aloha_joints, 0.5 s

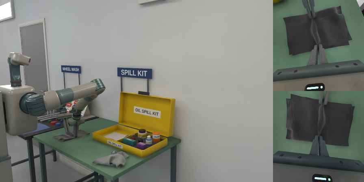R joints 101 8 -127 108 -95 39 17, 512 69 19, 3 25 -97, 99 -12 0, 4. L joints 70 56 -86 109 94 -65 -51, 528 219 21, -7 -41 -91, -99 17 0, 7. Torso joints 733. Base. Camera -503 -1559 697, 73 66 -16, 67 -74 -1
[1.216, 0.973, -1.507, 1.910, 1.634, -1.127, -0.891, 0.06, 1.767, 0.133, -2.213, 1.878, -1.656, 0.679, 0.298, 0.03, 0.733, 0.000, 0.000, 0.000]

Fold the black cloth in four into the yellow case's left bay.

[1.309, 1.016, -1.447, 1.998, 1.690, -1.204, -0.787, 0.02, 1.887, 0.170, -2.145, 1.938, -1.523, 0.731, 0.218, 0.03, 0.733, 0.000, 0.000, 0.000]
